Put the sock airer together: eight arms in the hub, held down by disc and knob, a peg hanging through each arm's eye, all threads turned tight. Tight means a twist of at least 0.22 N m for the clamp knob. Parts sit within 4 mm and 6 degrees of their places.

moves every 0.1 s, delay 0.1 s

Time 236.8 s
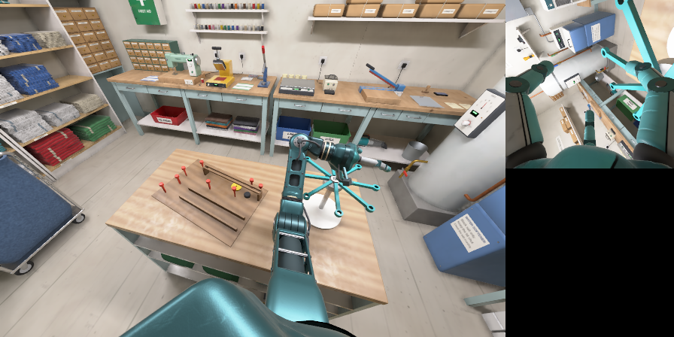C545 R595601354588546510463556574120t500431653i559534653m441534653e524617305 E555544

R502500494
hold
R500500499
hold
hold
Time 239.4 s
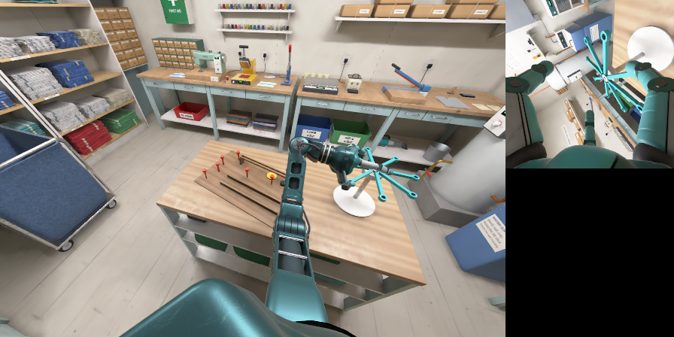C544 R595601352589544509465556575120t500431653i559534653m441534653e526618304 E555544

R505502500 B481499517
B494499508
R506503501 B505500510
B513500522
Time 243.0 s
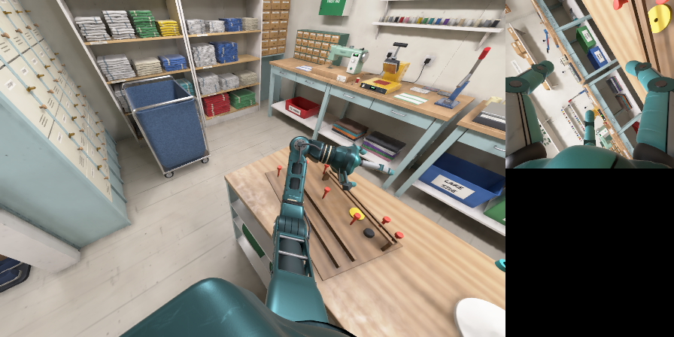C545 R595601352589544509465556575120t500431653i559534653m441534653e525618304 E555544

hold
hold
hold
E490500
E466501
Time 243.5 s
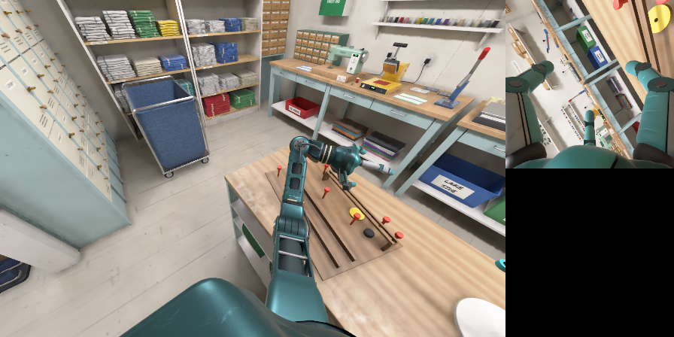C545 R595601352589544509465556575120t500431653i559534653m441534653e525618304 E555544

E434502
E400504
E374505
E359506
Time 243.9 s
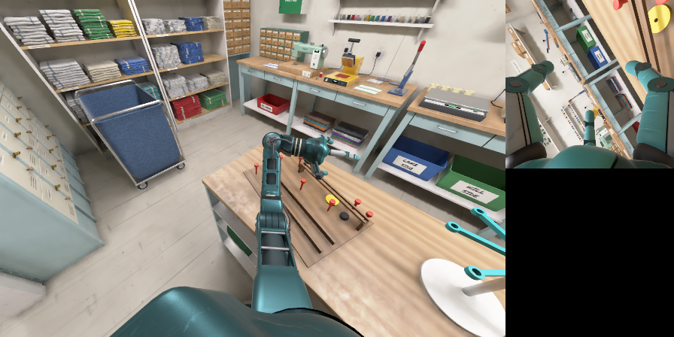C545 R565601370585544529449556565120t500431653i559534653m441534653e507618308 E542544

E356506
E366505
E388504
E420503
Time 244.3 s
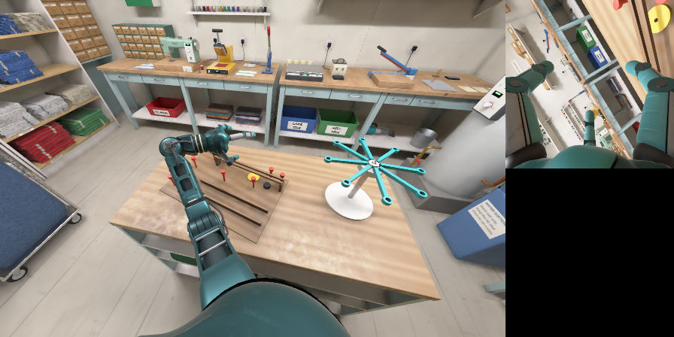C547 R464600381549544575419556520120t500431653i559534653m441534653e457617296 E504546

hold
hold
hold
hold
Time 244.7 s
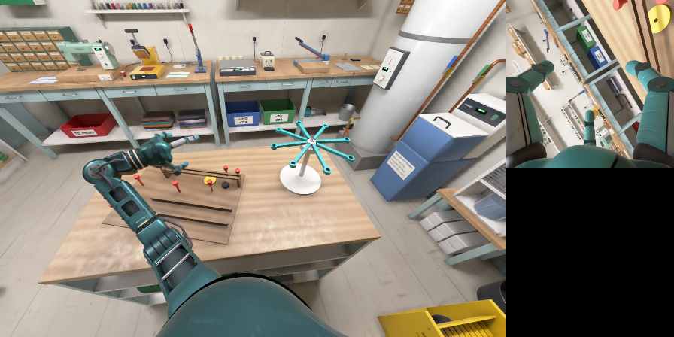C547 R433600371533544584417556503120t500431653i559534653m441534653e444617286 E492546

hold
hold
hold
R500507499
R499516498
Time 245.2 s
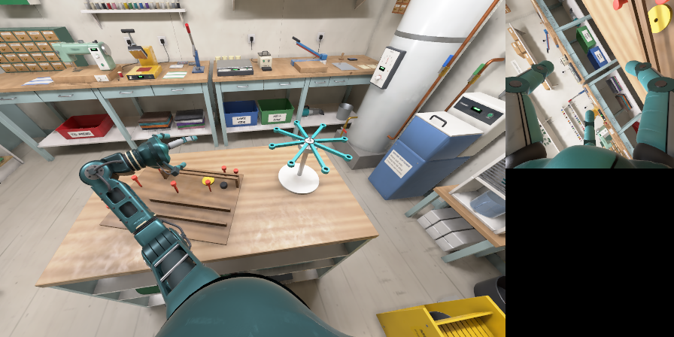C547 R432601370532544584417556503120t500431653i559534653m441534653e444617285 E492546

R498531496
R497543495
R497555494500501500500
R497559494
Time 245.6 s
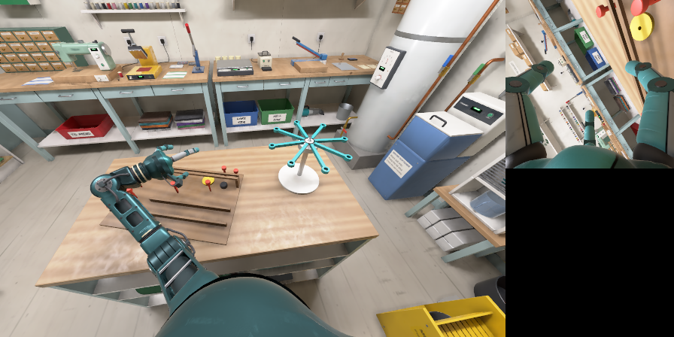C547 R431618368533544584417556503120t500431653i559534653m441534653e447624281 E492546

R498552495
R500541497
R504525502
R508513506
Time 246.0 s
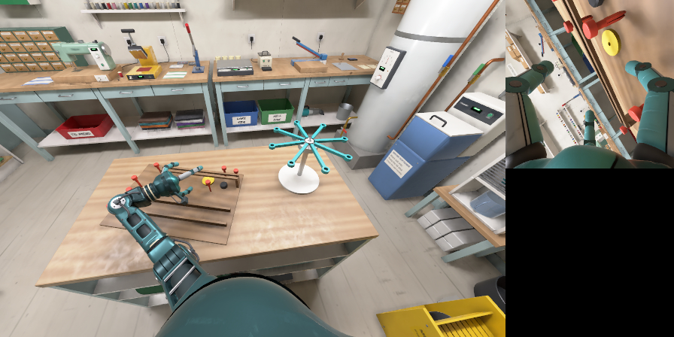C547 R431636367533544584417556503120t500431653i559534653m441534653e449627279 E492546

R508505507
R506502505
hold
hold
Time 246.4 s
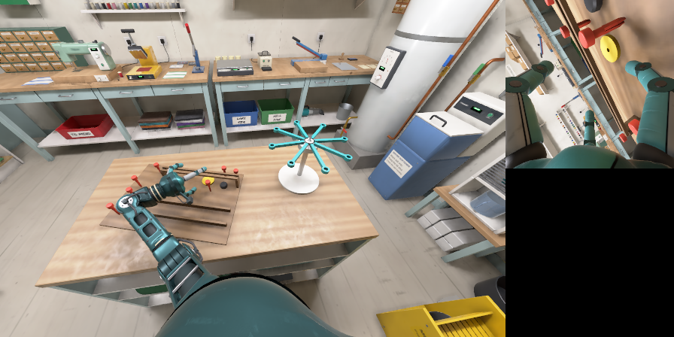C547 R434638369533544584417556503120t500431653i559534653m441534653e451628280 E492546

hold
R500500500
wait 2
R503501501
R506503503500501500500
R510505506
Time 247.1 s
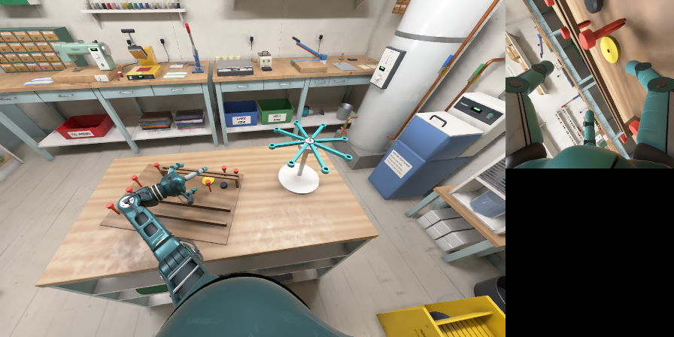C547 R435638370533544583417556503120t500431653i559534653m441534653e451628280 E492546

R512507508
R513508509
R513507510
R512506511
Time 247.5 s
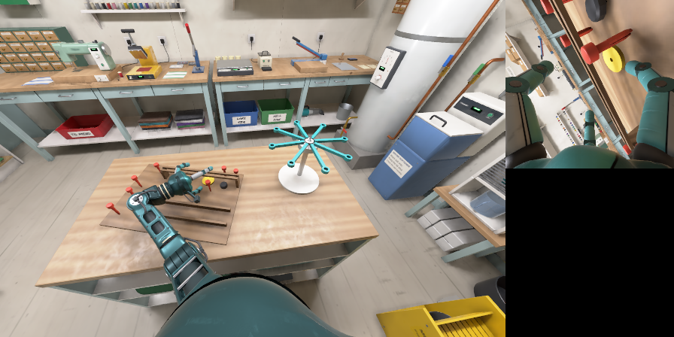C547 R440641373534544583417556504120t500431653i559534653m441534653e454629281 E492546

R510506512
R507504514
R504501517
R503499518
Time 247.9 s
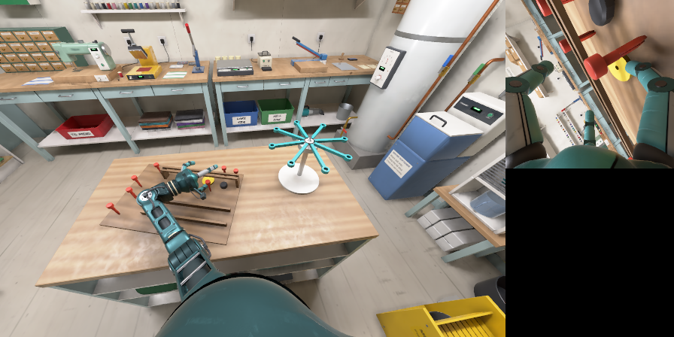C547 R444643380534544583417556504120t500431653i559534653m441534653e455628285 E492546

R502499517
R503500517
R503500518
R503500518
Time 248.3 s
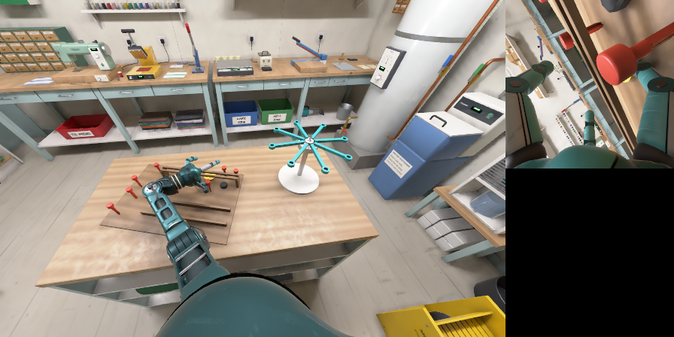C547 R445643386534544583417556504120t500431653i559534653m441534653e454624289 E492546

R503500517
R502500512
R500499507
R498498500
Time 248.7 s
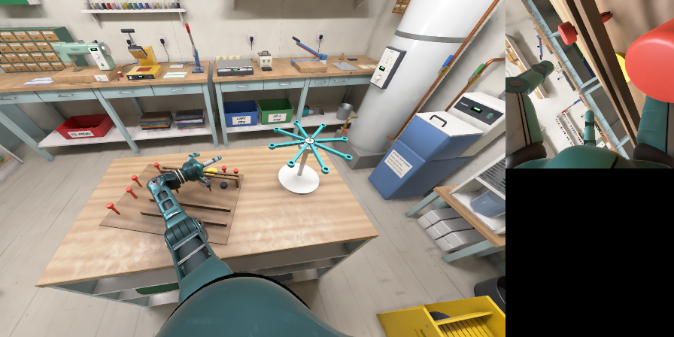C547 R445643393534544583417556504120t500431653i559534653m441534653e453617295 E492546

R495497494
R489495489
R486492488
R487492490
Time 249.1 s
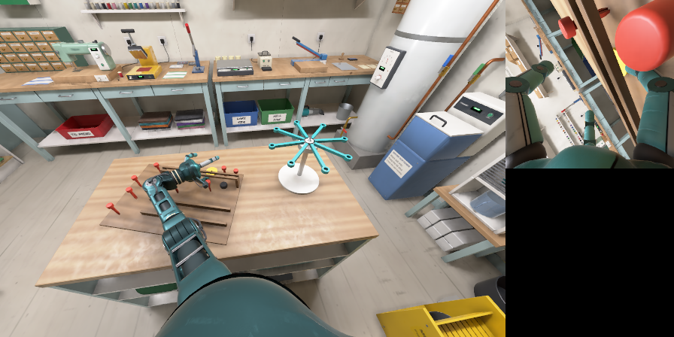C547 R442641390533544583417556504120t500431653i559534653m441534653e452618293 E492546

R492494493
R496497497
hold
hold
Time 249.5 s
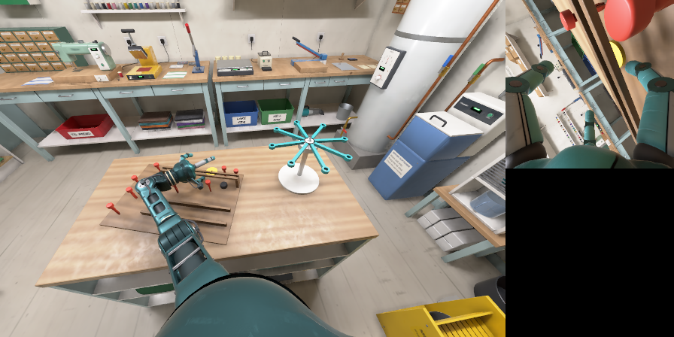C547 R439639387534544583417556504120t500431653i559534653m441534653e450618292 E492546

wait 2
R497498497
R494496494
R489493491
R486492489
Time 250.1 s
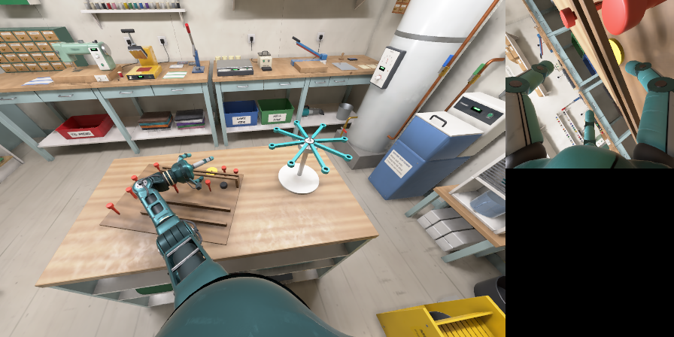C547 R437638386534544583417556504120t500431653i559534653m441534653e449618291 E492546

R487492490
R491495493
R496497496
hold
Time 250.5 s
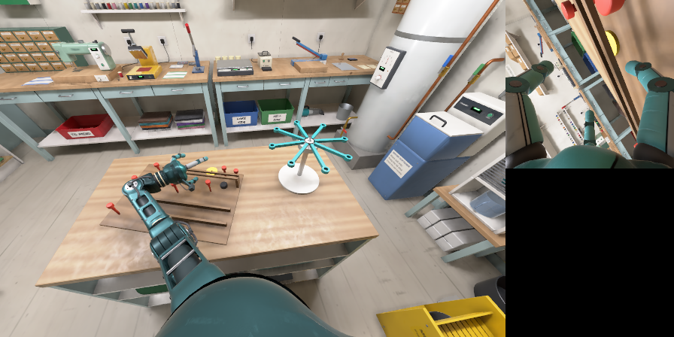C547 R433635382534544583417556504120t500431653i559534653m441534653e447617289 E492546

hold
hold
R497499498t500506500i497498500m504498500
R494497496t500512500i492495500m509495500
R491493493i491495500m509495500
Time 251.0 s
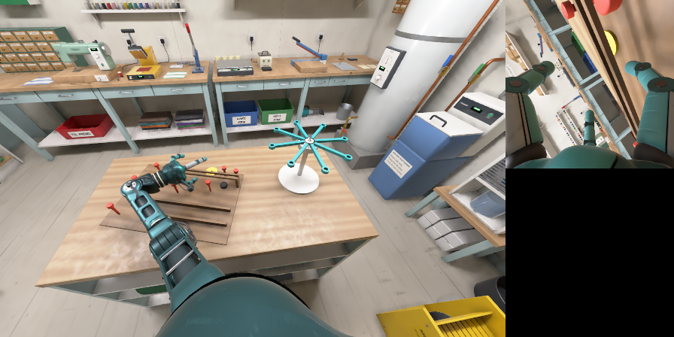C547 R432635381534544583417556504115t500434653i558533653m443533653e446617289 E492546

R490489492497499499500t500508500i491495500m509495500
R498485499488495496500i491495500m510495500
R509484510477490493500t500503500i491495500m510494500
R520491519468484491500t500505500i490494500m510494500
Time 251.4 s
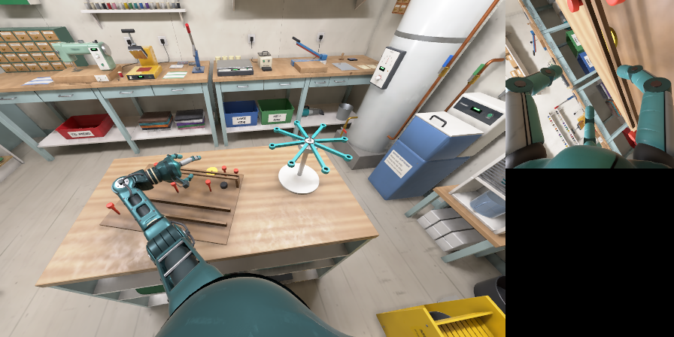C547 R431630381531556577421559488089t500445653i545526653m456525653e447617289 E492546

R525499523463479490500t500507500i491495500m504498500
R525506523462474491500t500509500i496497500m505497500
R523509521463471494500t500500499i498499499m502499499
R521515519465469498500t500507498i489494497m513492497
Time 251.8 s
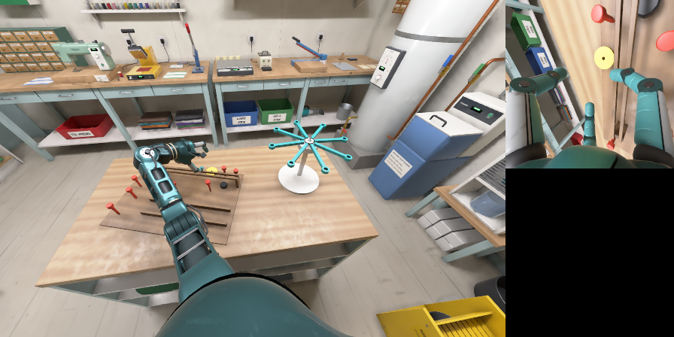C547 R440632389517588545442546432073t500453653i538522653m462522653e455613301 E492546

R518521517467469501500t500503500i498499500m501499500
R514526514470471504500t500505500
R509528509475474505500t500503501
R504524504484483505500
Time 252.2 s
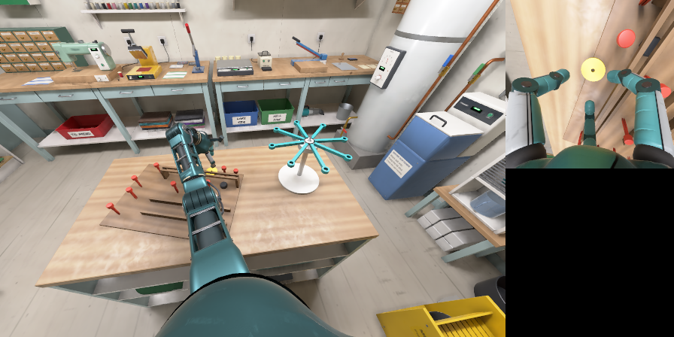C547 R446643394503600507478508403066t500457652i535520653m465520653e465600314 E492546

R501519501492491504500t500501500
R500513499
R500509499
R500505500
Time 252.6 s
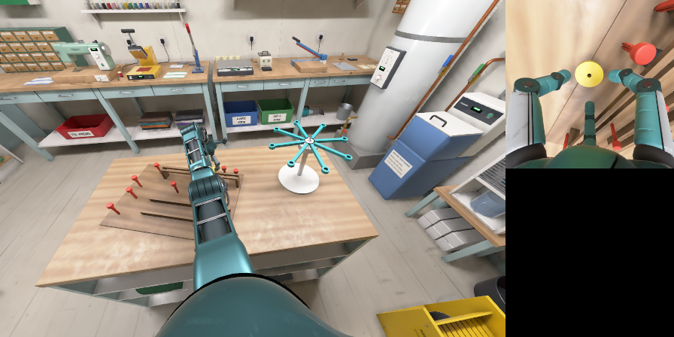C547 R446649394500600500485500401066t500458652i536521653m464521653e468598316 E492546

hold
R500500500
hold
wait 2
R501505500
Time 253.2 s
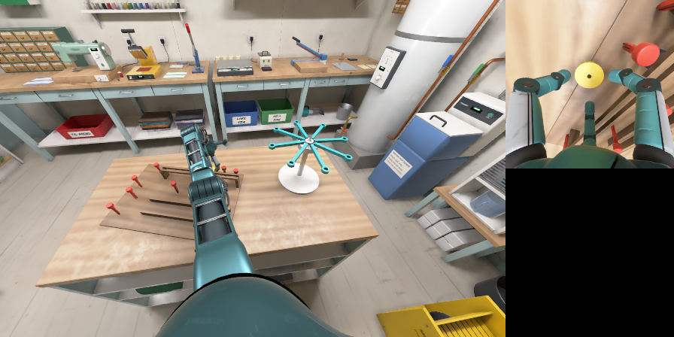C547 R446649394499600500485500401066t500458652i536521653m464521653e468598316 E492546

R501511501
R501517501499500499500
R500518500
R500514500500500500500
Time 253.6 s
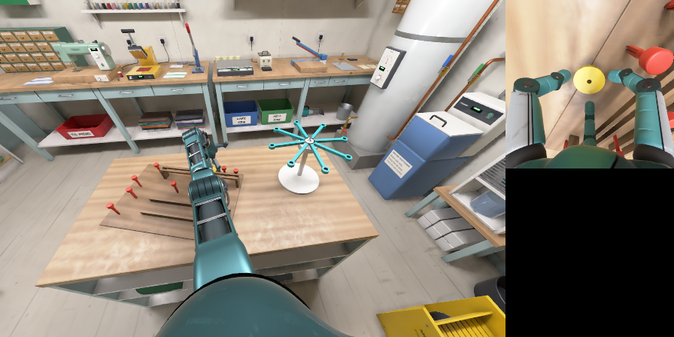C547 R446654395500600499485499401066t500458652i536521653m464521653e468597316 E492546

R500509500
hold
R500501500
hold
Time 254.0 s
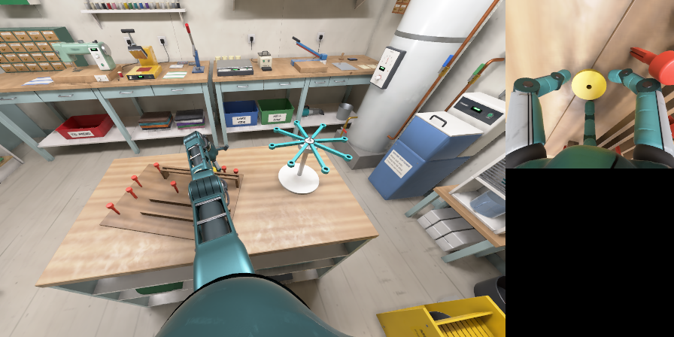C547 R446658395500600500485500401066t500458652i536521653m464521653e468597316 E492546

hold
R500500500
hold
Rt500505500i495497500m505497500
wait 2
Rt500505500i495497500m505497500
Ri495497500m505497500
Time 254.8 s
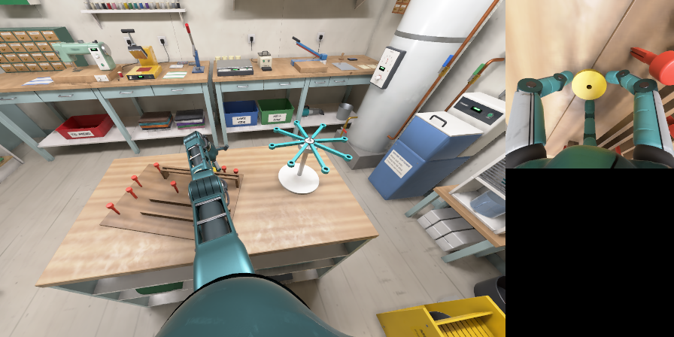C547 R446658395500600500485500401057t500463652i531518653m468518653e468597316 E492546

Rt500505500i495497500m505497500
Rt500501500i498499499m502499499
Rt500511496i485492494m515491494
Rt500522492i473484486m527484486
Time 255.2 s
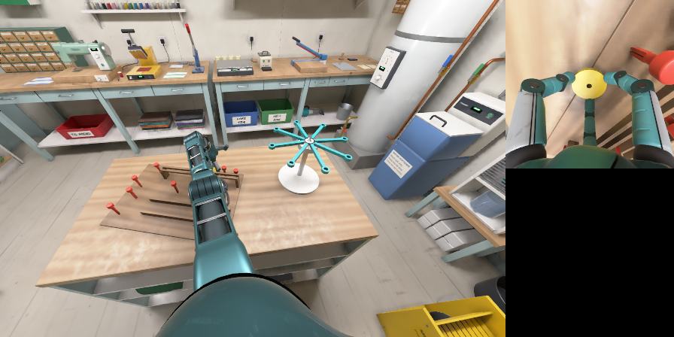C547 R446657395500600500485500401052t500465653i529517653m470517653e468597316 E492546

Rt500529487i465480479m535480479
Rt500527488i468481481m532481481
Rt500520491i474485485m526485486
Rt500521491i473484484m527485485
Rt500522490i472484483m528484484
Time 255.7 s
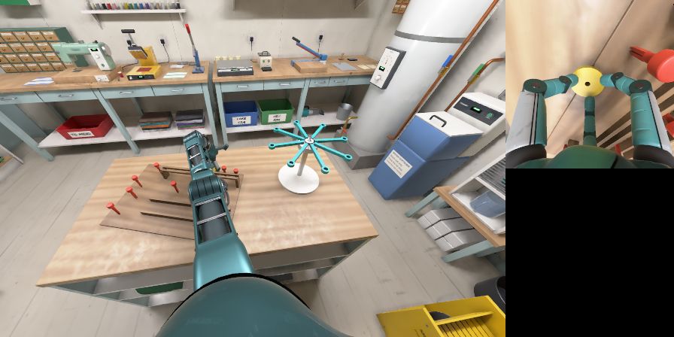C547 R446657395500600500485500401039t500471651i524514651m476514650e468597316 E492546

Rt500523489i471483482m529483482
R500502500
R500499500
R500493500
R500484500
R501474500
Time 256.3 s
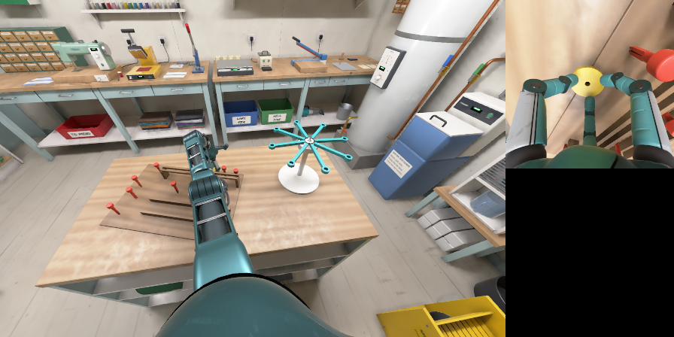C547 R446655395500600500485500401039t500471651i524514651m476514651e468597316 E492546

R501464499500502500500
R502455500500504500500
R504449500500507500500
R508446499500509500500
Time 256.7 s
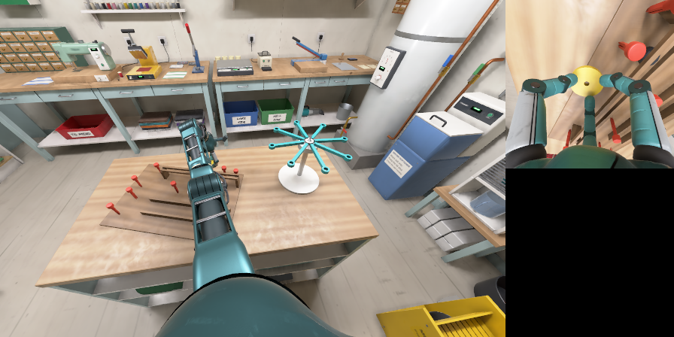C547 R447639395500600500481500402038t500470651i523513651m477513650e467593317 E492546

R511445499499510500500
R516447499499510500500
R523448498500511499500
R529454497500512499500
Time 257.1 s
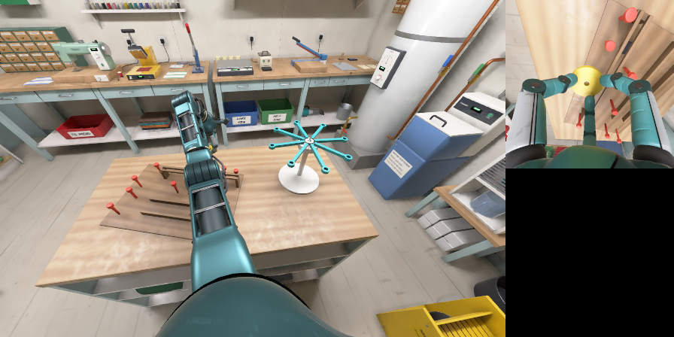C547 R451618395500600500469500405039t500469651i523513651m477513650e468584320 E492546

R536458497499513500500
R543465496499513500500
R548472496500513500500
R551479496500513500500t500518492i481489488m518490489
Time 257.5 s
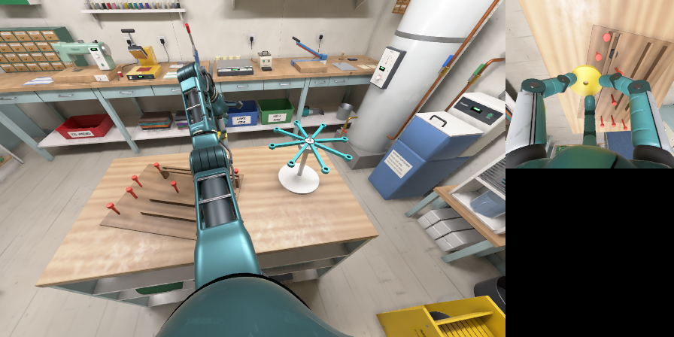C547 R469599393500600500449500414001t500487644i506503642m494503641e476576324 E492546

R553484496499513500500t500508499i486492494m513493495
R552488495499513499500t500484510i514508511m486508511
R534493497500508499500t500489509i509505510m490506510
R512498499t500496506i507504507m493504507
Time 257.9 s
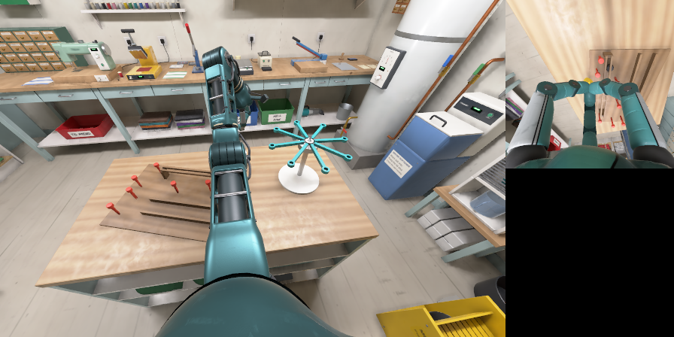C547 R490592391500600500434500425008t500485649i509505648m491505647e486575326 E492546

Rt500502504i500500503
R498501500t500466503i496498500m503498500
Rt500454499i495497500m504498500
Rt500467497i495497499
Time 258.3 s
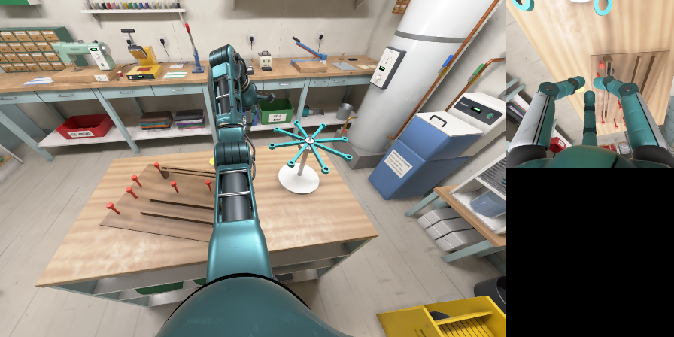C547 R492592391500600500434500425026t500465656i512507653m487507652e487575326 E492546

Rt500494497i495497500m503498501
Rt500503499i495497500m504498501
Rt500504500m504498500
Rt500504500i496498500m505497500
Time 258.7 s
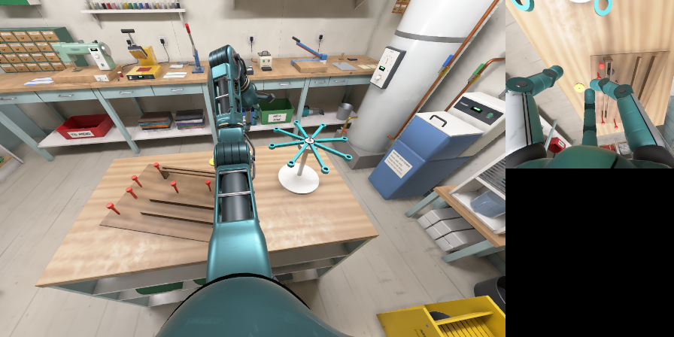C547 R491592391500600500434500425032t500447653i507504653m490506653e486575326 E492546

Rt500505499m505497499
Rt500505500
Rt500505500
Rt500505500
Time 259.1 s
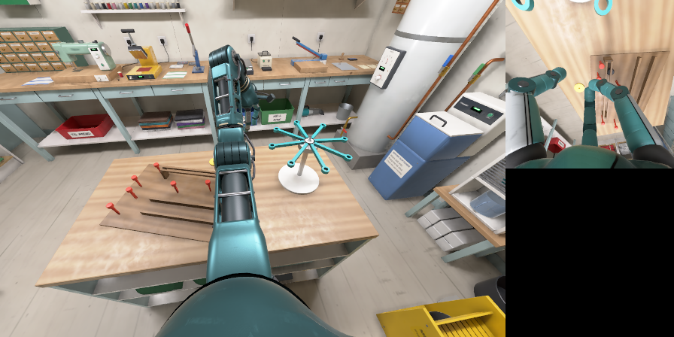C547 R491592391500600500434500425026t500452652i506503654m493504654e486575326 E492546

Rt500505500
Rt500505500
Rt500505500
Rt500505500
